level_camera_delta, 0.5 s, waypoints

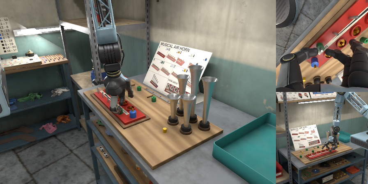R -102 451 821, 5 98 22, 23 -22 95, 19, tips 0 -23 158, 30 95 177, 0 19 161, -30 95 176. Base. Camera 523, -2 42 91, 100 4 0

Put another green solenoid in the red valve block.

R553473547493492502515t500494500i500529480m500508499r500529481 B500500500
